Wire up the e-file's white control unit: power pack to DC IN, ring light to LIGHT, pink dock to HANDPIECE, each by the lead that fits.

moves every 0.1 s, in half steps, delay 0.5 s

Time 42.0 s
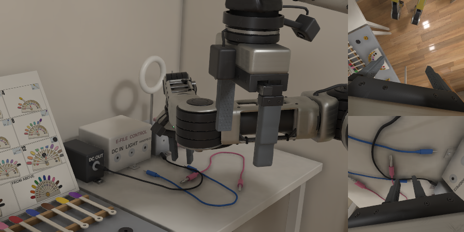C518 R513629562509596526405500533035e518576476 L527558401500600500529500404110e584516358

R475512549507448502500
R482516540503466501500
R488514527500482500500
R493508511500492500500
hold
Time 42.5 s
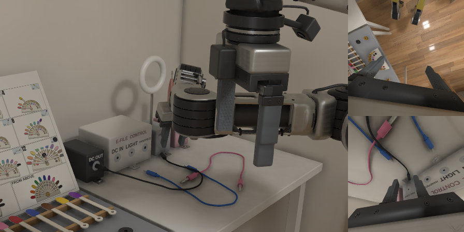C518 R506625577484592535409500458039e516573484 L527558401500600500529500404110e584516358

R500500500
hold
R500502500500500500487
R498514501e500500500
R497530499
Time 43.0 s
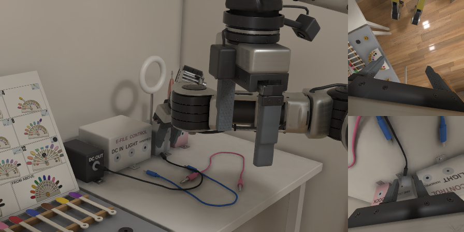C518 R502628584475592532421500438039e516574495 L527558401500600500529500404110e584516358

R497534499
R498532501
R498526501
R500520500
R500512500
R500506500
